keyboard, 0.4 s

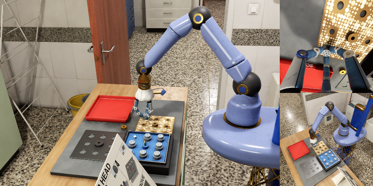R -9 791 1235, -1 100 0, -44 -1 -90, 21, tips 0 -18 147, 16 9 148, -16 9 147. Base. Camera 841, -2 48 88, 100 5 0

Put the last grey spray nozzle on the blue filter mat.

> a1 r17 x17 thumb 0 6 -4 index -7 -4 -4 middle 8 -5 -5
